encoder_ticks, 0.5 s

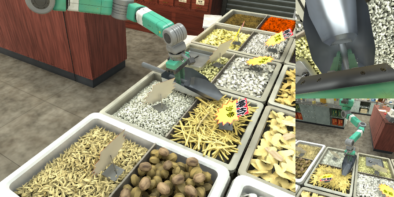R joints -52 80 92 74 -70 -83 -15, 600 188 5, 11 16 -98, -15 -97 -17, 18. Torso joints 11. Base. Camera 1013 -739 596, -44 70 -57, 85 53 0
1457,2955,3096,2894,1256,1104,1876,18,11,0,0,2048

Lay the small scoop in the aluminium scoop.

1459,2956,3098,2896,1260,1103,1872,38,11,0,0,2048
